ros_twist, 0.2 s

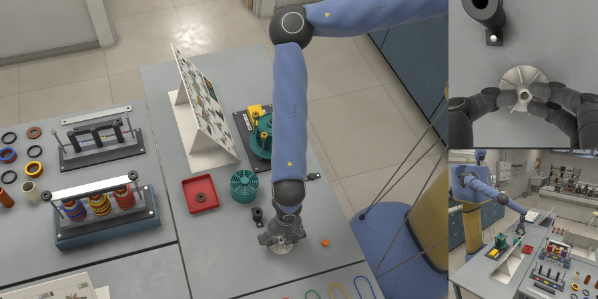R 712 22 21, -3 0 -100, -100 1 3, 13, tips 0 -19 159, 15 17 160, -15 17 160. Base. Camera 1033 484 1357, -15 -54 -83, -96 27 0

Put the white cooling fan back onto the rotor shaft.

twist: {linear: {x: 0.000, y: 0.000, z: 0.000}, angular: {x: 0.00, y: 0.00, z: 0.00}}
gripper: {position: 0.010}
thumb: {thumb_x: 0.000, thumb_y: 0.010, thumb_z: 0.000}
index: {index_x: 0.000, index_y: 0.000, index_z: -0.003}
middle: {middle_x: 0.000, middle_y: -0.001, middle_z: -0.003}
cmd_vel: {linear: {x: 0.000, y: 0.000}, angular: {z: 0.00}}
